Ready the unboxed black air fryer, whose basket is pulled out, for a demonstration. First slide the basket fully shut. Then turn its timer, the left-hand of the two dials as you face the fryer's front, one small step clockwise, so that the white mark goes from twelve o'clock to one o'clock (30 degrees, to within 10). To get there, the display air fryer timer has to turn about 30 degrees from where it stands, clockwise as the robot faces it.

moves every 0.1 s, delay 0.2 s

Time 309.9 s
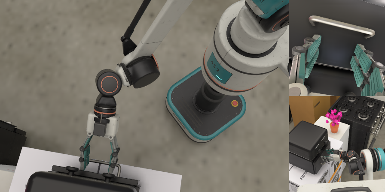C573 R464705259486547413599500484070e538591347

R502496502499500501500
R505492507496500501500
R511482513492500501500
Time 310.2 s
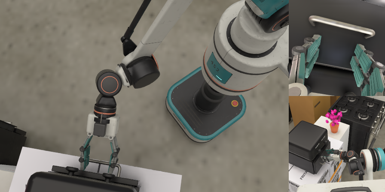C573 R464705259485546413599500484070e538591347

R516473517490500502500
R519467513489500503500
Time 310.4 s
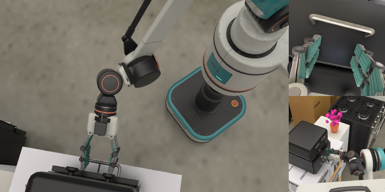C573 R466701262485541410599500484070e539590349

R521465505488500502500
R519468499489500502500
